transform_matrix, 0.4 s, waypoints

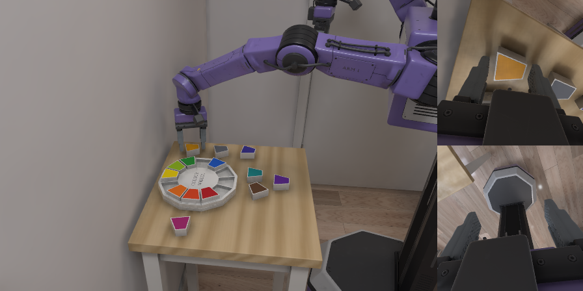R 355 -55 293, 0 0 -100, 0 -100 0, 94. L 663 252 29, 0 0 -100, -84 -54 0, 58. Camera 204 1088 606, 34 -78 -52, -92 -40 -1
right matrix: 1.000 -0.001 0.001 0.355 -0.001 -1.000 0.000 -0.055 0.001 0.000 -1.000 0.293; gripper: 0.094
left matrix: 0.543 -0.840 -0.002 0.663 -0.840 -0.543 0.002 0.252 -0.003 0.001 -1.000 0.029; gripper: 0.058

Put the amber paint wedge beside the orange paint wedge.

right matrix: 1.000 -0.002 0.001 0.355 -0.002 -1.000 0.000 -0.055 0.001 0.000 -1.000 0.293
left matrix: 0.543 -0.840 -0.001 0.663 -0.840 -0.543 0.002 0.252 -0.002 -0.001 -1.000 0.025
